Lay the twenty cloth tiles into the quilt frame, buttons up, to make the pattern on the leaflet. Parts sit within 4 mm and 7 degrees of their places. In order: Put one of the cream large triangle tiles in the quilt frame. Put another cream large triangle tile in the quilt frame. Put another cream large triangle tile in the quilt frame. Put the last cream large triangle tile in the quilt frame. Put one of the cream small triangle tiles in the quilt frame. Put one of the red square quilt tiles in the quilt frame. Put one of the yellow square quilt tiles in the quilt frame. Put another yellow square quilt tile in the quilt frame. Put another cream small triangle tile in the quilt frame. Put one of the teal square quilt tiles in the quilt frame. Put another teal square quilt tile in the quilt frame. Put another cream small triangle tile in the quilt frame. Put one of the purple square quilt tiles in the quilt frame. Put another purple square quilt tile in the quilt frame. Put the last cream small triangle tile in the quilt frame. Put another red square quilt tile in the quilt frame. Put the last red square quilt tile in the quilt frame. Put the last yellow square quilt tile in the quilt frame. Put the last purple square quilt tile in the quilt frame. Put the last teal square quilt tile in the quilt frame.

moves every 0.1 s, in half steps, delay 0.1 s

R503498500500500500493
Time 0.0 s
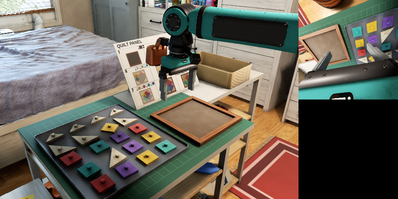C527 R522590444500600500420500439110

R500498497
R492498494500502500481
R474498484500504500500
R451500473500506500478
R425514461500508500500
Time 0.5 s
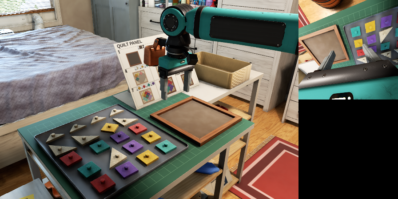C527 R519590442500600500419500441075

R403532451500512500478
R391556443500514500500
R386580439499514502488
R385598438499514502500
R385608441499514502500
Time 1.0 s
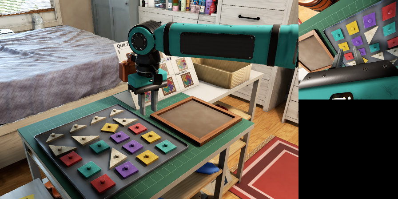C527 R495602430501600500414501449031

R394606445499514502500
R411598452500512503500
R438578466500508503500
R463554479
R484530491499502502500
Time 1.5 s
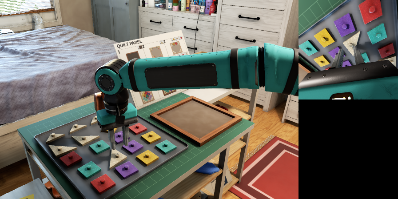C527 R474625419500600500410500457031

hold
hold
R503498500
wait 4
R506494499
hold
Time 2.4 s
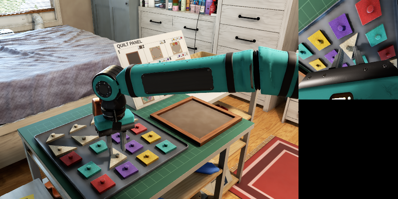C527 R473628418500600500410500457031

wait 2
R502498501
R502506501
R502518501
R500524500
R500522500
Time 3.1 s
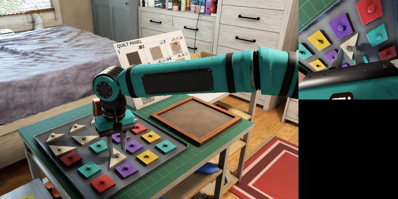C527 R473629418500600500410500457031

R502516501
R503508500500500500479
hold
hold
hold
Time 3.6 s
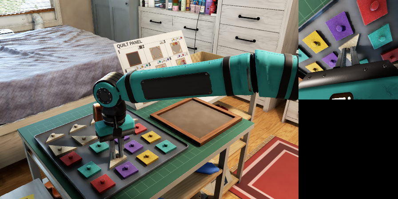C527 R473633418500600500410500457013

R503496500
R503488500
R504478501
R509466509500496500500
R518456520500492500500
R538456544500480500500
